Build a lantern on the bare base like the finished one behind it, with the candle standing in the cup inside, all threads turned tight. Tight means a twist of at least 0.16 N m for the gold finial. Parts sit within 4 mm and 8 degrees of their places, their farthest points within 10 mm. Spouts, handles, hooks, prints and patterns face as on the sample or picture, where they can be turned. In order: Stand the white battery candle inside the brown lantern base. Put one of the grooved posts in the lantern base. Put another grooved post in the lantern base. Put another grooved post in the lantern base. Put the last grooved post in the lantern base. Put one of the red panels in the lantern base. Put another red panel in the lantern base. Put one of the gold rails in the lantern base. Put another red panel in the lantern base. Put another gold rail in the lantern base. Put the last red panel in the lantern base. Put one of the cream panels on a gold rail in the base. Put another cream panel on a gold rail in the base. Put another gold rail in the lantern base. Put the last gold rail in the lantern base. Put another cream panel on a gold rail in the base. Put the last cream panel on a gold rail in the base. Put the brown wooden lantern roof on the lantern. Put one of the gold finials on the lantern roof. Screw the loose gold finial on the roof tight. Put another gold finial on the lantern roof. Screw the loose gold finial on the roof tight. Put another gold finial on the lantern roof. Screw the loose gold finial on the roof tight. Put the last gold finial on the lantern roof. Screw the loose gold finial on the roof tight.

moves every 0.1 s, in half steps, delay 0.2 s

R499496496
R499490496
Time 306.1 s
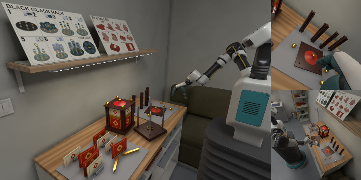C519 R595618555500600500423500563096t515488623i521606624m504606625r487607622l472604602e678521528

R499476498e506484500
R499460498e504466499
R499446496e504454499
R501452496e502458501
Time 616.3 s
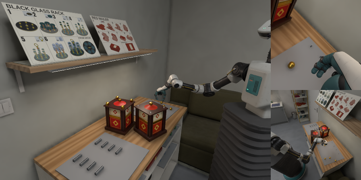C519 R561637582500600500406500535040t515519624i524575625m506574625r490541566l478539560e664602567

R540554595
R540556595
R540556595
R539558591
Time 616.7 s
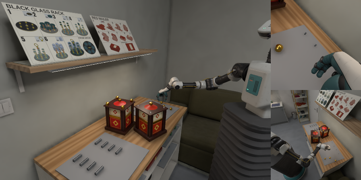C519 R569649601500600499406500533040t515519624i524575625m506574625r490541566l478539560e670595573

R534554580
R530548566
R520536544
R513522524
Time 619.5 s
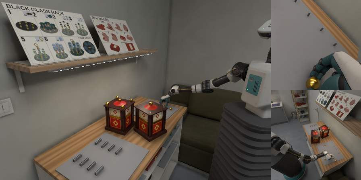C519 R578674624500600500406500533023t515528624i524565626m506566625r490540566l479540559e658600566

Rt502519494i499489497m499490497r500500497
Rt501517495r500500497l501501497
Rt501509497i499493498m500497499r500500497
Rt500507498i499495499r500500497l500500498
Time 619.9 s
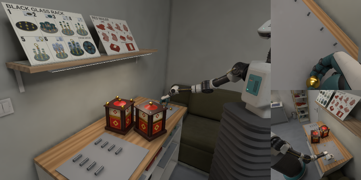C519 R578674624500600500406500533017t515531623i524564625m506563624r490540563l479540557e658601566

R501490496t500505499i499496499m500499500r500500497l500500498
R501480496t500505499m500499500l500500498
R500462492502496501500t501504499i500496499m500499500r500501498l500501498
R498444484502490501500i500497500
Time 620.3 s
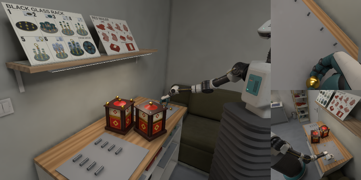C519 R578674624500600500406500533019t515530624i524564625m506564624r490540560l479540554e659600566

R489432466500480500500t501503500m500499500r500502499
R477430446500470500500r500501500l500500501
R469432432500464500500t500502500i499498499m500500499r500500501
R465436424500460500500t500503499r500500502
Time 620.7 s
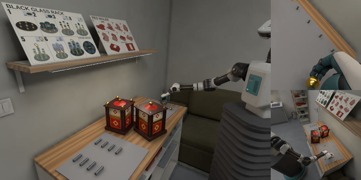C519 R576664620500600500403500525020t515529624i524565626m506564625r490542558l478541552e666596572

R463438423498460501500t500502499m500501500l501499502
R463438423498460501500i500499500r500500502
R465440422498460501500t500504499i500497499m500499500
R465442424500460500500t501507498i500496499m500497499r500500499l500500499
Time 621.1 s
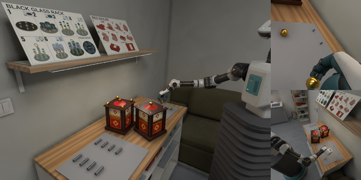C519 R569652606499600500400499498020t515529624i523565625m506565624r490542560l479540554e665592573

R465444422500460500500i499495499r499500497l500501498
R462444421500460500500
R462446419498460501500t501505499m500498500r500501497l500501498
R462446421498462501500t501504500i500496499m500499500r500501499
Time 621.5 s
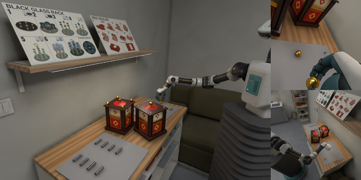C519 R561641591499600500404499471019t515530624i524565625m506564624r490542559l479541553e658593571

R465446422498462501500
R464446421500460500500t500503499i500497499r500500501l501500501
R464448421500460500500t500503499i499498499m500501500l501499502
R461450417500460500500r500499502
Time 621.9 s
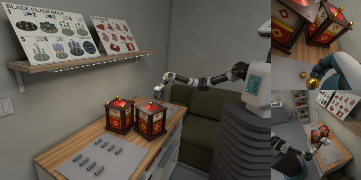C519 R553631576499600499416499446019t515529624i524564625m506564625r490542558l478541552e645595563

R462452419498462501500t501502500r500499502l500499502
R462452419498462501500t501503500m500499500
R464454419500462500500t501504499
R463458415500460500500
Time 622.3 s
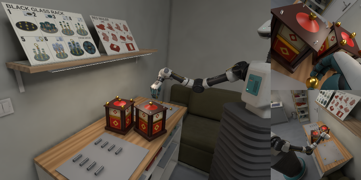C519 R545622560499600499433498425020t515529624i523565625m506565625r490541560l479540554e629593552

R463466417500462500500t500504499i500497500m500498500l501500499
R465476422500466500500
R473490439501472502500
R486504462501480502500m500499499
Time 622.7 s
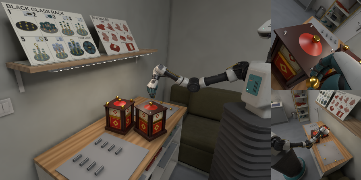C519 R537615544499600498456498410020t515530624i523565625m506564625r490541560l479540554e615585538

R497510482t500503499l500500501
R503506495500496500500t500502500m500500499r500500501
Rt500501500i500498499l500500502
Rm500501501r500500502
